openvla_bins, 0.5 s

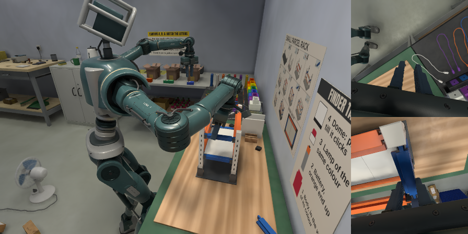R 154 69 784, -18 85 49, -30 43 -85, 26. L 94 -283 1328, 3 89 45, 89 -23 39, 21. Base. Camera 645, -3 -89 -45

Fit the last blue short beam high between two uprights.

128 126 127 128 128 128 94 128 128 128 128 128 128 49 128 128 128
